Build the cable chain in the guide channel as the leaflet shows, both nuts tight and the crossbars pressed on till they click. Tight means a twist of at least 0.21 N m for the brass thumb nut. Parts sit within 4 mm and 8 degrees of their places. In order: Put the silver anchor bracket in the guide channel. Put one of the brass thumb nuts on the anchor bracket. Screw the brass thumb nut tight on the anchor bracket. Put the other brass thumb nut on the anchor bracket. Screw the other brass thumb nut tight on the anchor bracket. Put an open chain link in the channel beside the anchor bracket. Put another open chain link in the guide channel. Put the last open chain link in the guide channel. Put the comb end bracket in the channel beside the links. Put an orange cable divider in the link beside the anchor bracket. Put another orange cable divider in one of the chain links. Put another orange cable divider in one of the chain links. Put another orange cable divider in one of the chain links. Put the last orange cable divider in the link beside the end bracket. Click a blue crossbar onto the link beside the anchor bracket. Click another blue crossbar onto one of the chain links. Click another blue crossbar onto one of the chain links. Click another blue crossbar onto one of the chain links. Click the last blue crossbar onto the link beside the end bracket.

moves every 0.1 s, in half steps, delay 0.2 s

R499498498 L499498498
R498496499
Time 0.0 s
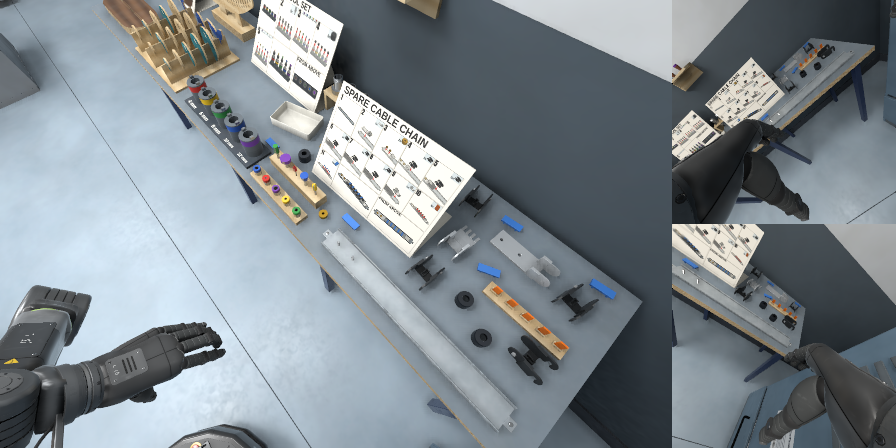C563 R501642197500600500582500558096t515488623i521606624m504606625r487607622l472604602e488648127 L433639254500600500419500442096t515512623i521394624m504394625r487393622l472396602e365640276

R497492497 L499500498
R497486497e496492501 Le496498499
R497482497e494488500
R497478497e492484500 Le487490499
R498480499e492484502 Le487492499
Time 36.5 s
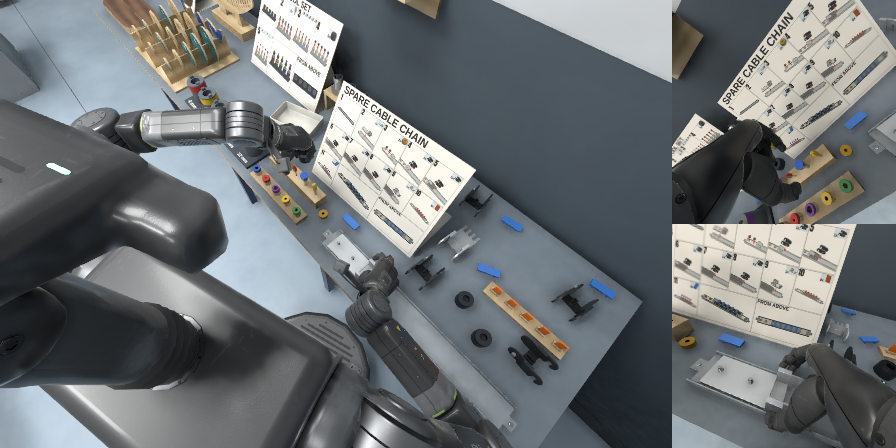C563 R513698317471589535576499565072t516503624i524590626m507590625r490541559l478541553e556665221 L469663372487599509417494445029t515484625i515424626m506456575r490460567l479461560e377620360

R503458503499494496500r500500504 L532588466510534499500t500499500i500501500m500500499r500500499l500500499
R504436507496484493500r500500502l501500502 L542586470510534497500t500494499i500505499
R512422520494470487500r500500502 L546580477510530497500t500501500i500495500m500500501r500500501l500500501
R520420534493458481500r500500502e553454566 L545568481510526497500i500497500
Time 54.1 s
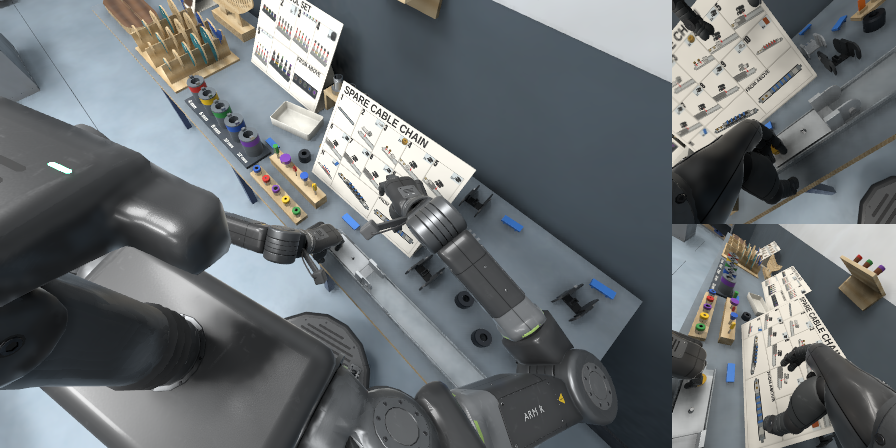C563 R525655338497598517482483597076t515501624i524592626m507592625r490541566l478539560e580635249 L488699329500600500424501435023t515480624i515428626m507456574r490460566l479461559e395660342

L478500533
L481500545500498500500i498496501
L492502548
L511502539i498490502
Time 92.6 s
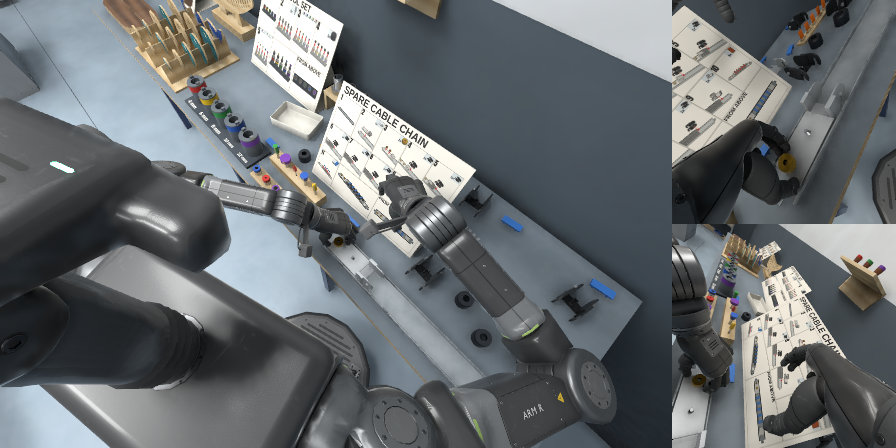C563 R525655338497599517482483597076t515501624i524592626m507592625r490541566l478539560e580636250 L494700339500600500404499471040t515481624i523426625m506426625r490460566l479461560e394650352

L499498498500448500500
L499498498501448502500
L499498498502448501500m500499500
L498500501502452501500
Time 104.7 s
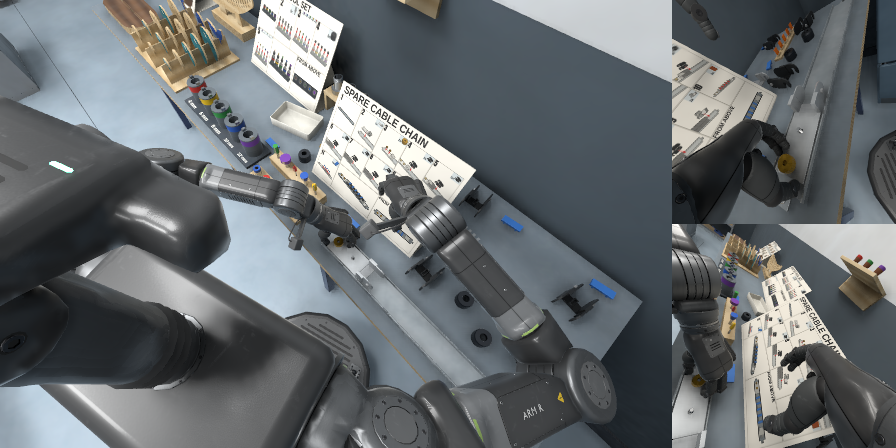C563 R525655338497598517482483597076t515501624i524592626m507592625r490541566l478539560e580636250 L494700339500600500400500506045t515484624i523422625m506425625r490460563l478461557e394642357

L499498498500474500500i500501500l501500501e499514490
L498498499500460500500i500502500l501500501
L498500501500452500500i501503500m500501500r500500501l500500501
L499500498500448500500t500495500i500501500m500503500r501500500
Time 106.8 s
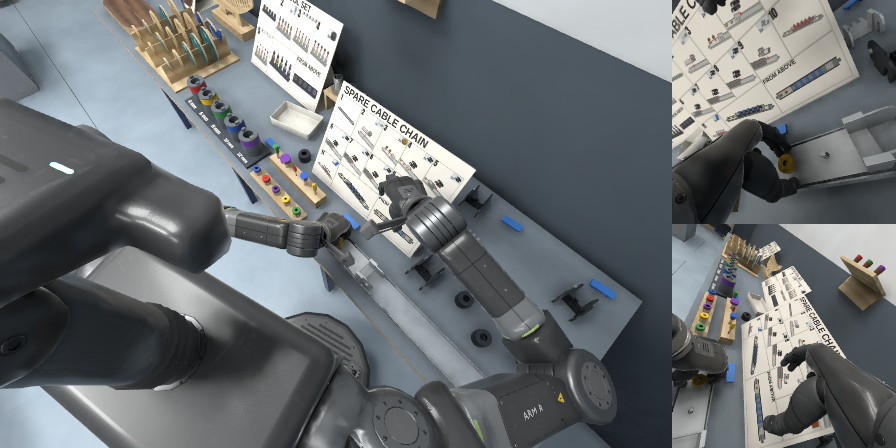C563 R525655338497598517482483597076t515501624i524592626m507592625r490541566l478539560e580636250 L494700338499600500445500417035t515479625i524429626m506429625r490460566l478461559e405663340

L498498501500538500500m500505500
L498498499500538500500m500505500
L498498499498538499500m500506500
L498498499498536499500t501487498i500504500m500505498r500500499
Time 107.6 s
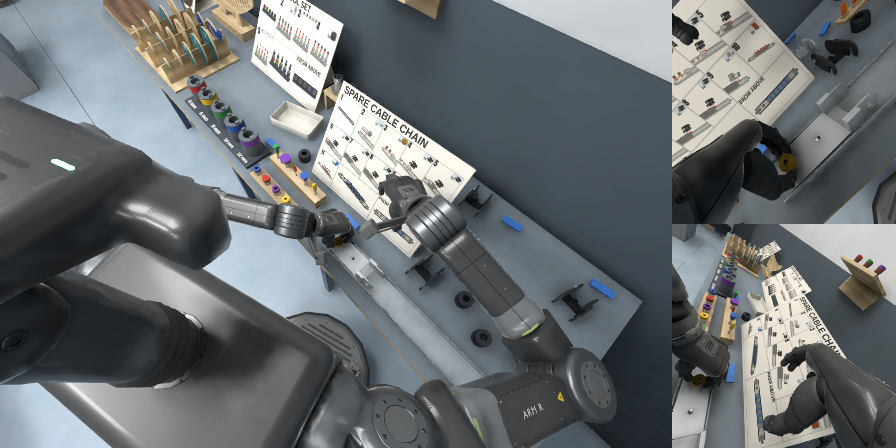C563 R525655338497599517482483597076t515501624i524592626m507592625r490541566l478539560e580636250 L493700339499600500410499455019t516470623i523434624m505437625r490460563l479460557e395653349

L501496496500528500500m500516494l500500498e495472520
L501496496498530501500r500500497l500500498
L501498496498530501500t502476491l500500498
L501498496500528500500r500499497l500499498
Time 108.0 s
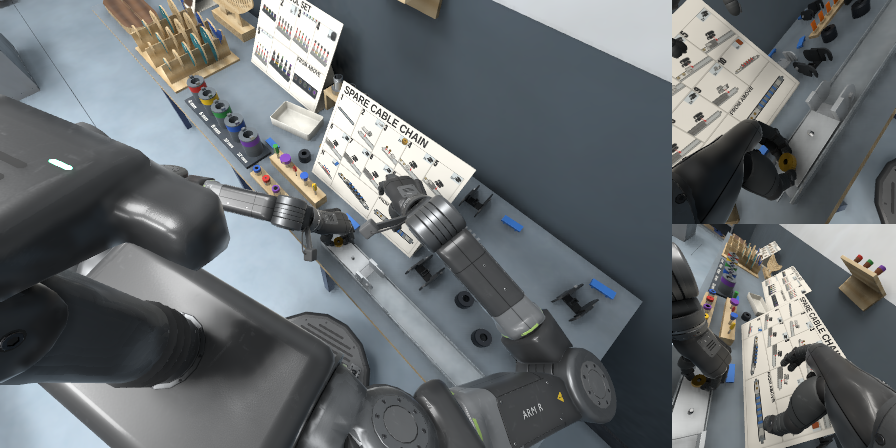C563 R525655339497599517482483597076t515501624i524592626m507592625r490541566l478539560e580635250 L493700339499600500403499475018t516470623i524435624m506438625r490460560l479460555e394648353

L498498494500528500500
L498498494500528500500l500499498
L498498494498530501500r500499499
L498498494498530501500
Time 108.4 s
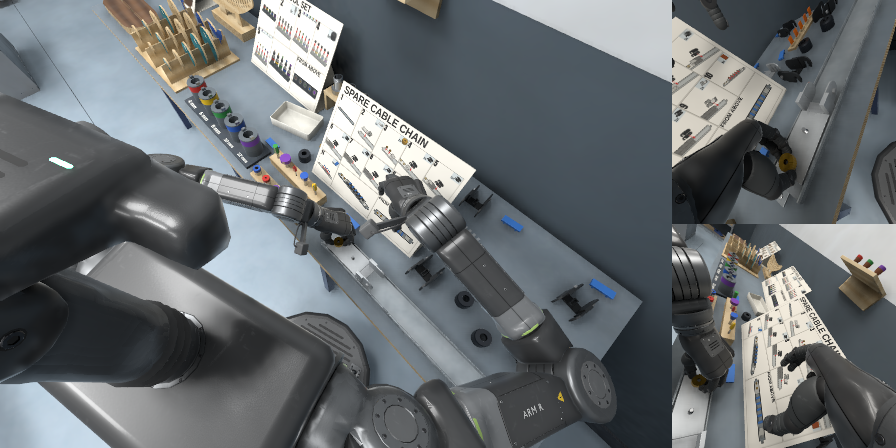C563 R525655338497599517482483597076t515501624i524592626m507592625r490541566l478539560e580636249 L493700339499600501400499495018t516470623i524435624m506438625r490459557l478459552e394643356

L498498494498528501500
L498498494500528500500r499499499l500499499
L498498494500530500500
L498498494500530500500
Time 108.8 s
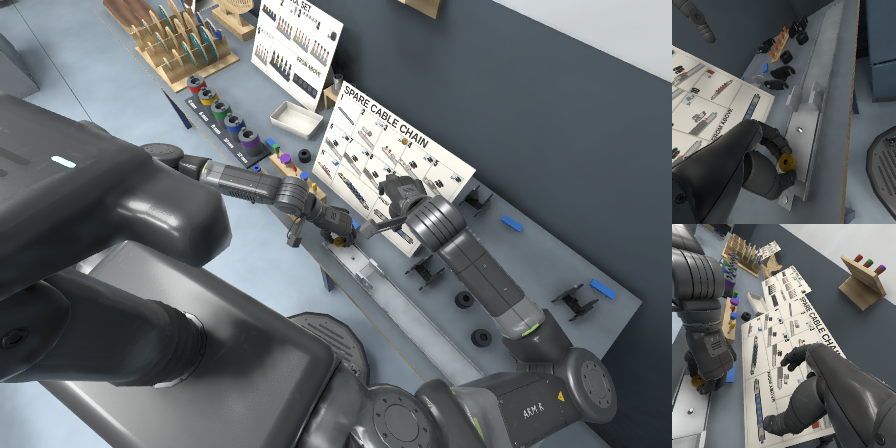C563 R525655338497599517482483597076t515501624i524592626m507592625r490541566l478539560e580636249 L494700339500600500401499516018t516470623i524435624m506438625r490458557l478458551e395639359

L498498494498530501500
L498498494498530501500
L498498494498530501500
L498498494501528502500
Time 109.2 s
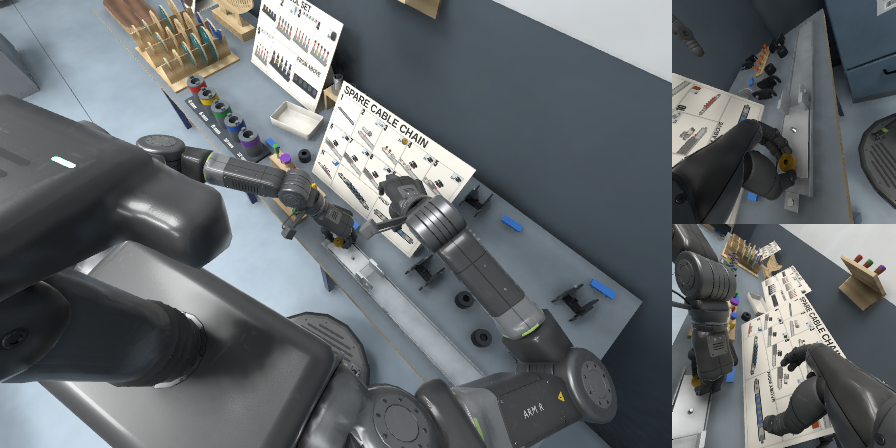C563 R525655338497599517482483597076t515501624i524592626m507592625r490541566l478539560e580636249 L494700339500600500407500537018t516470623i524435624m506438625r490458556l478458551e397635361

L498498492501528502500
L496498493500524500500
hold
hold
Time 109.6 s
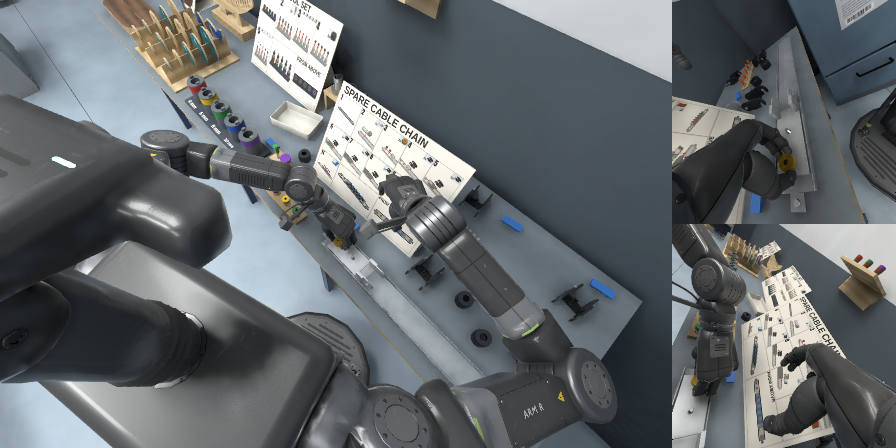C563 R525655338497599517482483597076t515501624i524592626m507592625r490541566l478539560e580635249 L494700339500600500416500554018t516470623i524435624m506438625r490458556l478458551e400634362

hold
L498498499500500500500
hold
hold
hold
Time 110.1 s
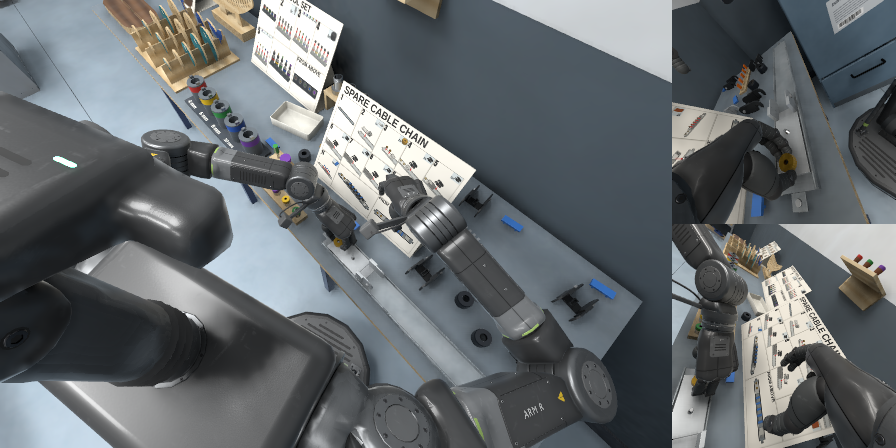C563 R525655338497598517482483597076t515501624i524592626m507592625r490541566l478539560e580636249 L494700339501600500416500555018t516470623i524435624m506439625r490458556l478458551e400634362

L499498498500500500500
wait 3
Lt500482494i498507498m500510495
Lt500495499i499502500m500503499
Lt500501500i500499500m500499500
Lt500501500i500499500m500499500
Lt500501500i500498500m500498500
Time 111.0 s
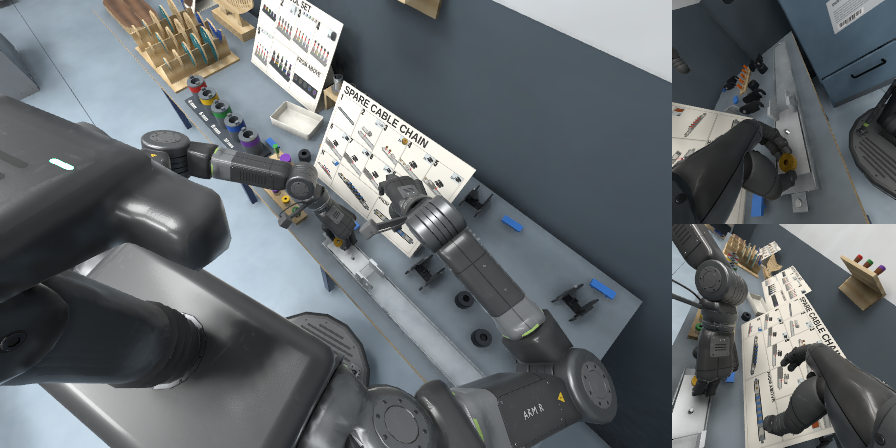C563 R525655338497598517482483597076t515501624i524592626m507592625r490541566l478539560e580636249 L494700339501600500416500555022t516472624i524434625m506437626r490458556l478458551e400634362

Lt500502500i500498500m500498500
Lt500506500i500493500m500492500r500501502l500501501
Lt500508500i500492500m500487499r500501504l500501503
Li500495500m501491499l500501504
Lm501497500r500501506l501502506
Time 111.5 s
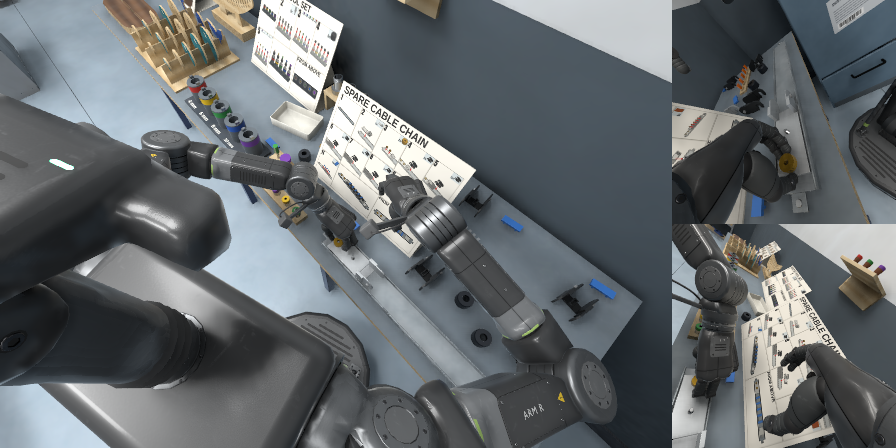C563 R525655338497598517482483597076t515501624i524592626m507592625r490541566l478539560e580636249 L494700339501600500416500555035t516478624i524427625m506429625r490459558l478459552e400634362

hold
Lt499500500r500501505l501500502
L498498499500496500500r500500502l500500502
L497498497499478502500r500500502
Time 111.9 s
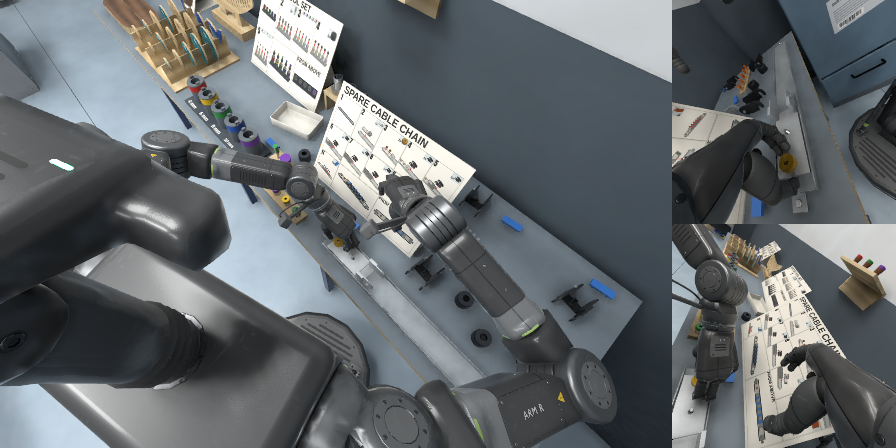C563 R525655338497599517482483597076t515501624i524592626m507592625r490541566l478539560e580636249 L494700339501600500416500555041t515481624i524425625m506426625r490460564l478460558e400634362

L496498495499460502500
L496498495501450502500l501500501
L497498497500446500500
L499498498500444500500
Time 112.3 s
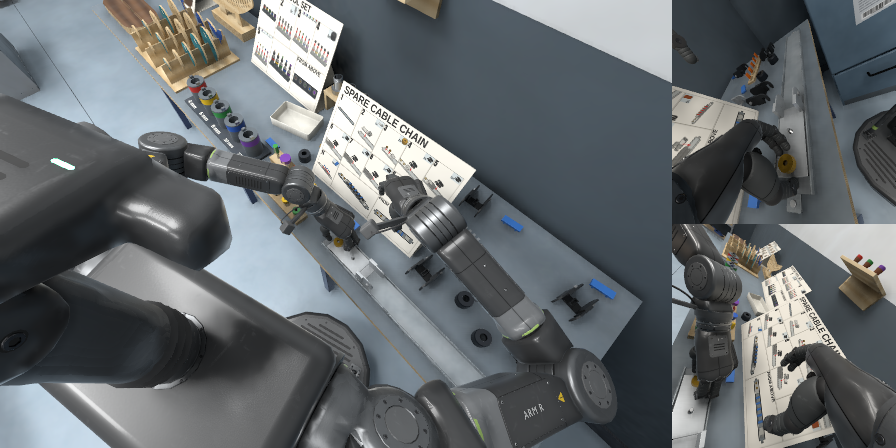C563 R525655338497598517482483597076t515501624i524592626m507592625r490541566l478539560e580636249 L493700339499600500406499533040t515481624i524425625m507426625r490460566l478461559e397635361

L499498498500442500500
L499498498502442499500
L499498498502442499500
L500498500502442499500
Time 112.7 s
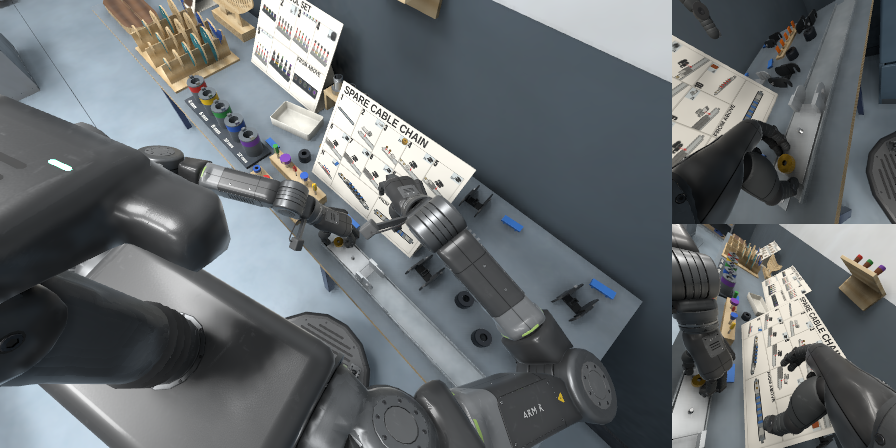C563 R525655338497599517482483597076t515501624i524592626m507592625r490541566l478539560e580636249 L493700338499600499400499498040t515481624i524425625m507426625r490460566l479460560e394641358

L500498500502442499500
L499498498500444500500e520540474
L499498498500444500500
L499500498500444500500
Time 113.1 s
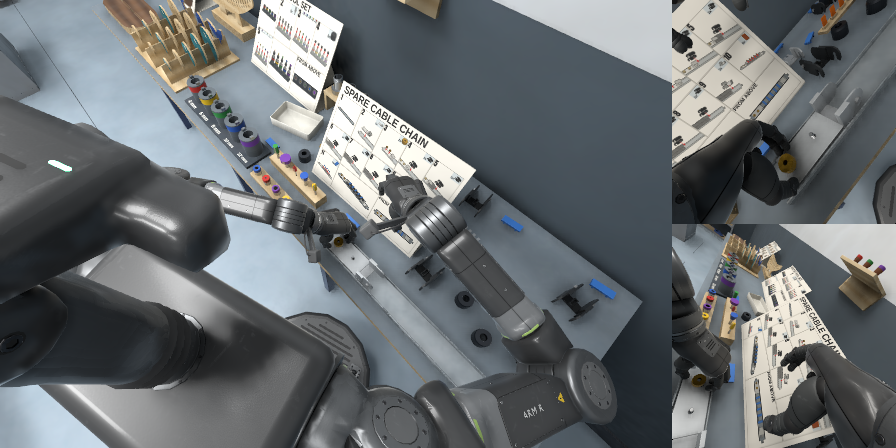C563 R525655338497599517482483597076t515501624i524592626m507592625r490541566l478539560e580636249 L493700339500600500412500453040t515481624i524425625m507426625r490460566l479460560e396652350

L499500498502446501500
L499500498502450501500
L499498498501458502500
L498498499500476500500e520510490
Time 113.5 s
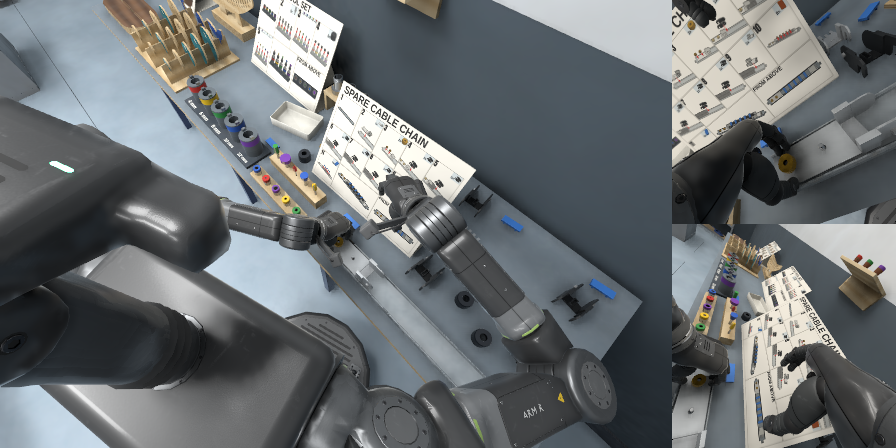C563 R525655338497598517482483597076t515501624i524592626m507592625r490541566l478539560e580636250 L494700338500600500437500423040t515481624i524425625m507426625r490460566l479460560e402661343

hold
hold
Li500499501m500501500
Lt500496501i500503501m500505500
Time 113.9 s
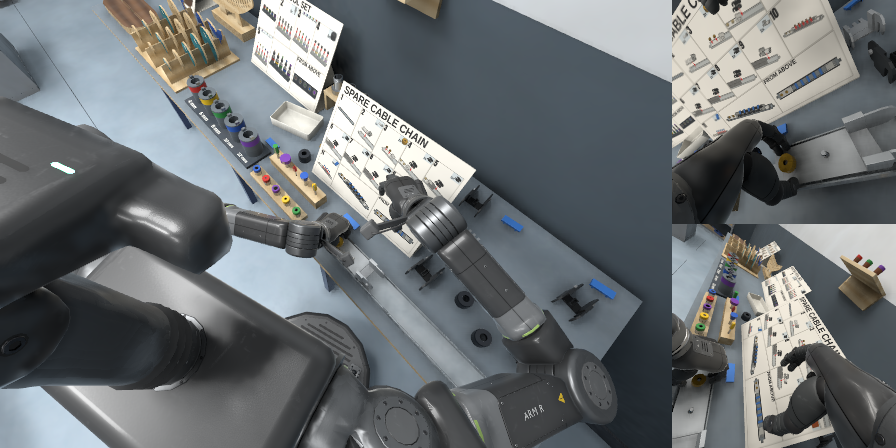C563 R525655338497598517482483597076t515501624i524592626m507592625r490541566l478539560e580636250 L493700338500600500445500416040t515481624i524425625m507426625r490460566l479460560e405662342

Li500504500m500505500
Lt500496500i500506500m500505500
Lt500495500i500506500m500505500
Lt500495500i500505500m500505500
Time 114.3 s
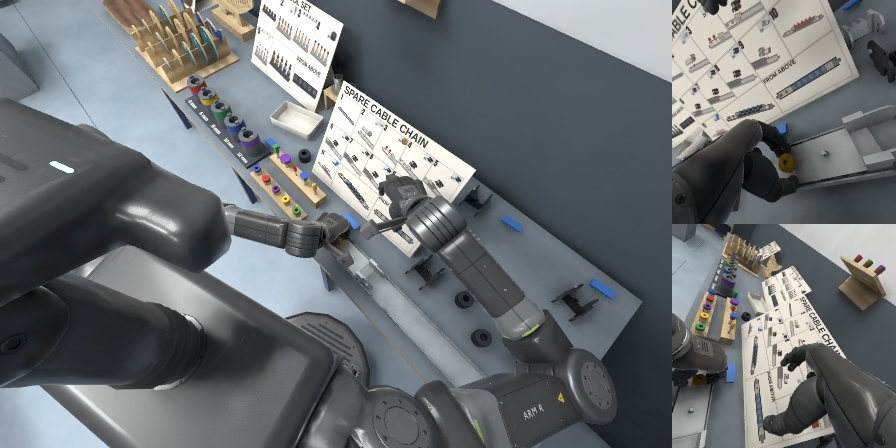C563 R525655338497598517482483597076t515501624i524592626m507592625r490541566l478539560e580636250 L493700338500600500445500416032t515477625i524429625m507431625r490460566l479460560e405662342

Lt500495500i500506500m500505500
Lt500495500i500506500m500501500
Lt500495500i500503500
Lt501493498i499504499m500505498r500500499
